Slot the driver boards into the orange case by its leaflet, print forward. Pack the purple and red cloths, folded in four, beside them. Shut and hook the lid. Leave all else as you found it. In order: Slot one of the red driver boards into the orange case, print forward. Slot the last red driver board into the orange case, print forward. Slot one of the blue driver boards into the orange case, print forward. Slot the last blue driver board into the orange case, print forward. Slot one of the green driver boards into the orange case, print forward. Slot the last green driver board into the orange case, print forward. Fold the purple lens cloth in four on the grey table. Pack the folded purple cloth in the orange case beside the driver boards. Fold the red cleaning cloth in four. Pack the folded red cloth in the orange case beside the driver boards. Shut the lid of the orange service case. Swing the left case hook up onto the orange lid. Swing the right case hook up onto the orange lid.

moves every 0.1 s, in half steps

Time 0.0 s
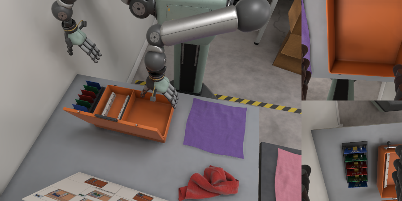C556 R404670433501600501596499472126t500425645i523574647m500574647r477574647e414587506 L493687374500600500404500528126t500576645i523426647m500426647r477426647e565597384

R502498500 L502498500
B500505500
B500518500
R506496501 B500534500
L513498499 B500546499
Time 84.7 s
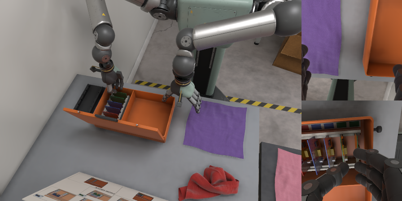C556 R440696399500600501527499596008t500487645i523512646m500512647r477512647e430596467 L517687367500600500404500528126t500576645i523426647m500426647r477426647e589597377

hold
hold
hold
R501496502t500497500i500503500m500503500r500502500 L506498501500498500500t500497500i500503500m500503500r500503500
R501494502t500494500i500506500m500506500r500506500 L510498500500496500500t500494500i500506500m500506500r500506500e503492503
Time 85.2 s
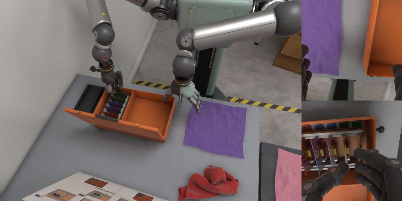C556 R440696399500600500527500596010t500486645i523513646m500513647r477513647e430596468 L517687367500600500404500528126t500574645i523428647m500428647r477428647e589597377

R503490505t500491500i500509500m500509500r500509500 L519498498500490500500t500491500i500509500m500509500r500509500e511488505
R505488505t500489500i500511500m500511500r500511500 L525498498500486500500t500490500i500510500m500510500r500510500e518490500
R506484508t500488500i500512500m500512500r500512500 L534500496500480500500t500490500i500510500m500510500r500510500e526498494
R506478508t500487500i500512500m500512500r500512500 L541500493500476500500t500492500i500510500m500510500r500510500
R506476508t500489500i500511500m500511500r500511500 L547502492500472500500t500494500i500511500m500511500r500511500
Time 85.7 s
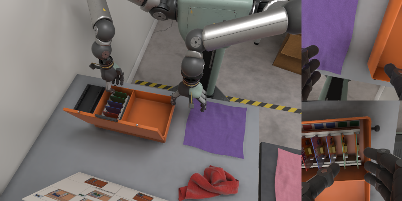C556 R441692400500600500527500596041t500470645i523529647m500529647r477529647e430595470 L525687365500600500401500511100t500561646i523443647m500443647r477443647e596595376

R508476508t500492500m500507500 L549502493500470500500t500494500i500511500m500511500r500511500
R510476511500502500500 L551502493500468500500t500493500i500511500m500511500r500511500
R510476511 L551502491500468500500t500492500i500511500m500511500r500511500
R510476511 L551504491500468500500t500492499i500511500m500511500r500511500e542496497
R512476511 L551506493500468500500t500491499i500511500m500511500r500511500e538488505
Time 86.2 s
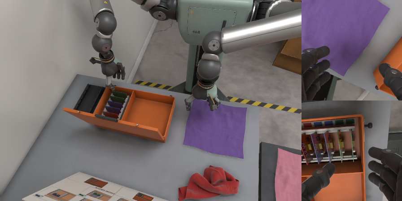C556 R443686403500600500528500596051t500465645i523534646m500534647r477534647e431593473 L538688363500600500402500481074t500551645i523460647m500460647r477460647e609596373

R512476509 L549506493500466500500t500490500i500505500m500505500r500505500e539494501
R512478509 L549506493500466500500t500490500i500505500m500505500r500505500
R512478509 L547506490500468500500t500490500
R512478511 L547508490500468500500t500495500i500501500m500501500r500501500
R514480511500502500500 L545508492500468498500t500495499i500504499m500504499r500504499
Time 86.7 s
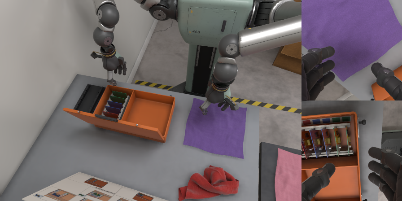C556 R445681405500600500528500596051t500465645i523534646m500534647r477534647e432591476 L551690361500600500413500451057t500540645i523465647m500465647r477465647e620597373

R514480509 L545508492500468498500t500499500i500501500m500501500r500501500
R514480509 L543510493500470500500t500496500
R514480511e511486507 L545512492500468500500t500493500i500502500m500502500r500502500
R516482510e515482508 L545514492500468500500t500499500i500499500m500499500r500499500
R518482510e517480506 L543516492500468500500t500499500i500499500m500499500r500499500
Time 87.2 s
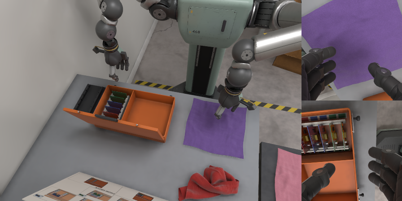C556 R449676408500600500529500596051t500465645i523534646m500534647r477534647e434588479 L562694358500600500431500428051t500536645i523467647m500467647r477467647e631601372

R520480511 L541520493500468500500
R520482511 L539522493498468500500
R520484511 L541524493498466500500
R521484509 L539524493500468500500e529516500
R521484509 L534522494500472500500
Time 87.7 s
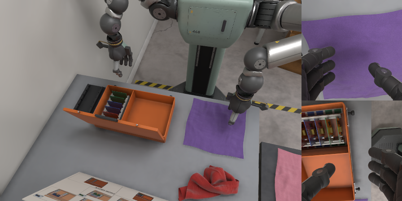C556 R454672410499600500529500596051t500465645i523534646m500534647r477534647e437585482 L572701356500600500456500410052t500536645i523466647m500466647r477466647e640606372

R518488510 L530520495500474500500
R515490508 L525518498500478500500
R511492505 L519514498500484500500
R507494504 L513508499500490500500
R505496503 L508504500500494500500
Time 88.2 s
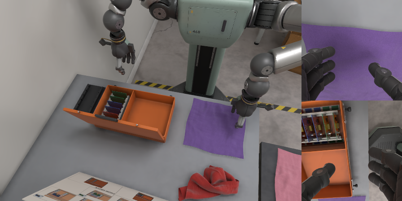C556 R457670411499600500529500596051t500465645i523534646m500534647r477534647e438584483 L578705355500600500470500404052t500536645i523466647m500466647r477466647e645609372

hold
hold
R501498502
hold
hold
hold
hold
R500500502 L503498503
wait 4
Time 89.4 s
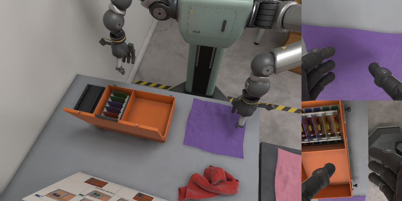C556 R457670411499600500529500596051t500465645i523534646m500534647r477534647e438584483 L578705355500600500471500404052t500536645i523466647m500466647r477466647e646609372

R499498504499500498500
R495496505497504497500
R489496504495508495500
R486496505493512494500e491514521
R482496506492514492500e489518528
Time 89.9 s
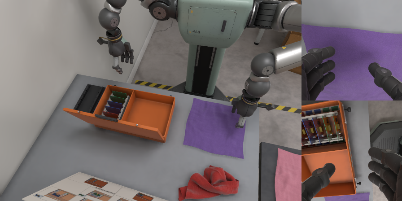C556 R454670412504600496535503594051t500465645i523534646m500534647r477534647e436587487 L578705355500600500471500404052t500536645i523466647m500466647r477466647e646610372

R480496508492516490500e482526533
R478498507491518486500e477536536
R478502507490520483500e476544540
R480504506488522481500e476550542
R483508504487522478500e472562541
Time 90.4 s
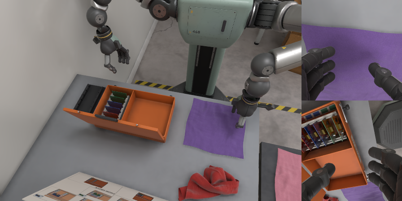C556 R449670413518597484552504585051t500465645i523534646m500534647r477534647e430598498 L578705355500600500471500404052t500536645i523466647m500466647r477466647e646610372

R487512501487522476500e471568534
R493516496489520475500e471574526
R501518488488518473500e473580520
R508522481488514471500e473586510
R518522475491512469500e472590496
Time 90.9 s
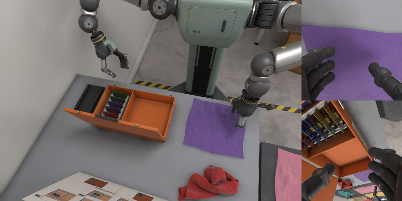C556 R449675409539587470566497575051t500465645i523534646m500534647r477534647e422620506 L578705355500600500471500404052t500536645i523466647m500466647r477466647e646610372

R530524470493508468500e473592482
R542522462493504470500e476592472
R554518455495500470500
R565514451496496472500e481584440
R574512447500492475500e487578425
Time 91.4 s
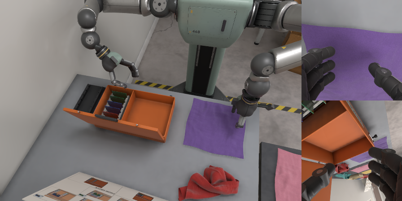C556 R462680397561572466563482575051t500465645i523534646m500534647r477534647e416643496 L578705355500600500471500404052t500536645i523466647m500466647r477466647e646609372

R583506445499488477500e491566416
R591496445500484482500e496550405
R596494450504484484500e501538400 L502498500
R597492455502482490500e507524401
R595490461503480495500e512510402
